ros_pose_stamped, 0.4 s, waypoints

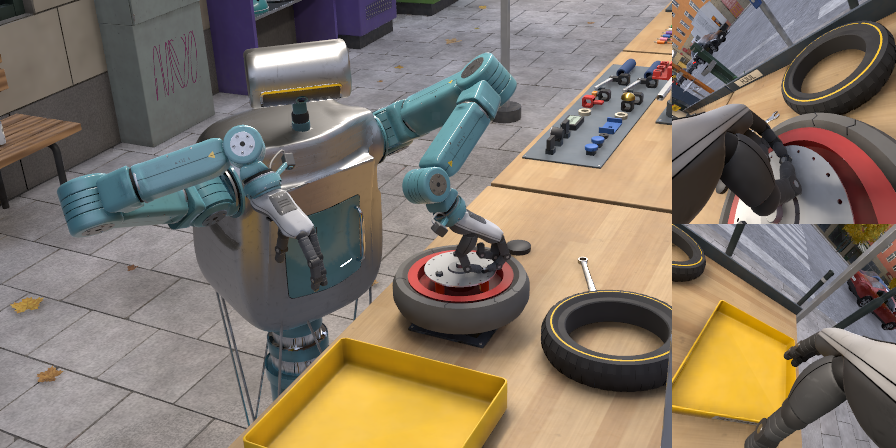R 447 -262 265, 0 0 -100, 100 0 0, 96, tips 15 -12 123, 21 106 124, 4 106 125. L 493 130 116, 1 0 -100, -46 -89 0, 2, tips 17 -34 106, 18 -58 108, 7 -45 63. Base. Camera 1616 -1013 1020, -73 52 -44, 61 79 -8
right_pose: {position: {x: 0.4471, y: -0.2619, z: 0.2652}, orientation: {x: -0.709, y: -0.705, z: 0.000, w: 0.001}}
right_gripper: {position: 0.0960}
right_thumb: {thumb_x: 0.0151, thumb_y: -0.0121, thumb_z: 0.1231}
right_index: {index_x: 0.0212, index_y: 0.1057, index_z: 0.1242}
right_middle: {middle_x: 0.0041, middle_y: 0.1064, middle_z: 0.1253}
left_pose: {position: {x: 0.4927, y: 0.1303, z: 0.1156}, orientation: {x: 0.972, y: -0.235, z: 0.003, w: 0.001}}
left_gripper: {position: 0.0022}
left_thumb: {thumb_x: 0.0174, thumb_y: -0.0341, thumb_z: 0.1058}
left_index: {index_x: 0.0183, index_y: -0.0580, index_z: 0.1078}
left_middle: {middle_x: 0.0067, middle_y: -0.0446, middle_z: 0.0629}
base: {forward: 0.0000, left: 0.0000, turn_left: 0.000}

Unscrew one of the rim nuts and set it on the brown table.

right_pose: {position: {x: 0.4473, y: -0.2619, z: 0.2655}, orientation: {x: -0.709, y: -0.705, z: -0.001, w: 0.002}}
right_thumb: {thumb_x: 0.0150, thumb_y: -0.0120, thumb_z: 0.1231}
right_index: {index_x: 0.0212, index_y: 0.1056, index_z: 0.1243}
left_pose: {position: {x: 0.4913, y: 0.1285, z: 0.1156}, orientation: {x: 0.996, y: -0.091, z: -0.001, w: -0.002}}
left_gripper: {position: 0.0000}
left_thumb: {thumb_x: 0.0181, thumb_y: -0.0358, thumb_z: 0.1044}
left_index: {index_x: 0.0190, index_y: -0.0529, index_z: 0.1055}
left_middle: {middle_x: 0.0067, middle_y: -0.0446, middle_z: 0.0628}
base: {forward: 0.0000, left: 0.0002, turn_left: 0.000}
